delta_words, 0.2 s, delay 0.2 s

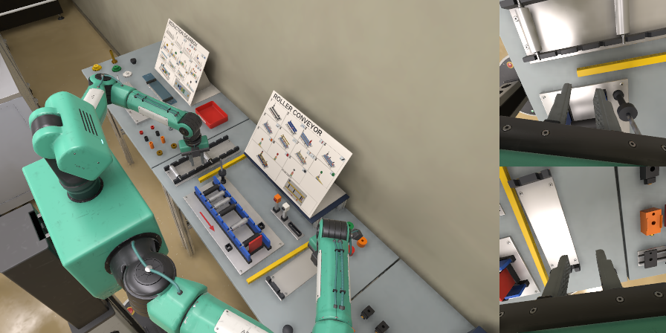R 207 1038 455, -1 100 -1, 53 -1 -85, 36. L -232 1098 941, 0 100 0, 97 0 25, 31. Base. Camera 1217, -1 77 64, 100 1 0

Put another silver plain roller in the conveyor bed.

R right 0 L right 9 down 23 away 108 ccw 20 B500500500
